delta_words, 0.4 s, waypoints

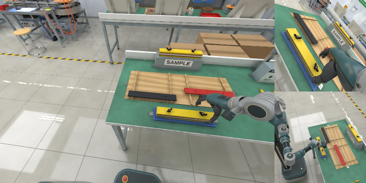R 332 484 269, 0 100 0, -34 0 94, 80, tips 16 -1 124, 24 94 125, 6 95 125, -10 40 66, -22 39 60. Base. Camera 571, 0 78 63, 100 0 0

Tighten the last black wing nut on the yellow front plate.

R right 2 near 1t500500500i500500500m500500500r500500500l500500500 B500500500
